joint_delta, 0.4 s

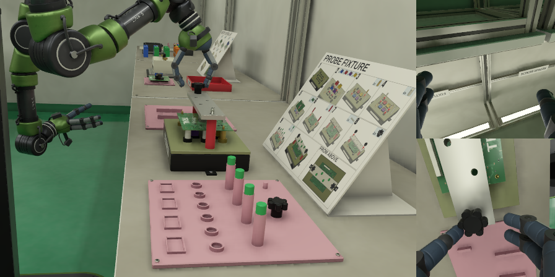R joints -38 6 115 -27 -89 -144, 459 16 153, 0 0 -100, -100 9 0, 50, tips 0 -37 146, 12 31 146, -12 31 146. L joints -8 -20 22 -113 -108 93, 149 365 -28, 91 27 31, -32 94 13, 126, tips 0 75 145, 12 -74 147, -12 -74 147. Torso joints 709. Base. Camera 312 -1118 325, 17 95 -28, 99 -16 6

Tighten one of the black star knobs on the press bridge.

R506489515505495494486t500509499i500500500m500500500 L502499501498499500500t500500500i500500500m500500500 B500500500
